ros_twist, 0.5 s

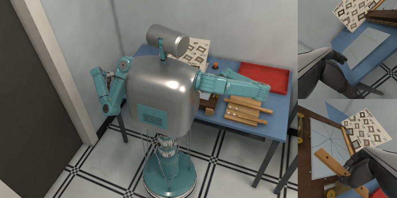R 409 -206 152, 0 0 -100, 71 70 0, 18, tips 15 31 124, 21 64 125, 3 64 126. L 151 490 195, 0 0 -100, -100 0 0, 96, tips 15 12 123, 21 -106 124, 4 -106 125. Base. Camera -904 -436 1401, 60 36 -72, 42 -90 -9

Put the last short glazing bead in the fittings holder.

right_twist: {linear: {x: -0.028, y: -0.237, z: -0.006}, angular: {x: 0.00, y: 0.01, z: -0.60}}
right_gripper: {position: 0.004}
right_thumb: {thumb_x: 0.000, thumb_y: 0.000, thumb_z: 0.000}
right_index: {index_x: 0.000, index_y: 0.000, index_z: 0.000}
right_middle: {middle_x: 0.000, middle_y: 0.000, middle_z: 0.000}
left_twist: {linear: {x: 0.000, y: 0.000, z: 0.000}, angular: {x: 0.00, y: 0.00, z: 0.00}}
left_gripper: {position: 0.096}
left_thumb: {thumb_x: 0.000, thumb_y: 0.000, thumb_z: 0.000}
left_index: {index_x: 0.000, index_y: 0.000, index_z: 0.000}
left_middle: {middle_x: 0.000, middle_y: 0.000, middle_z: 0.000}
cmd_vel: {linear: {x: 0.000, y: 0.000}, angular: {z: 0.000}}
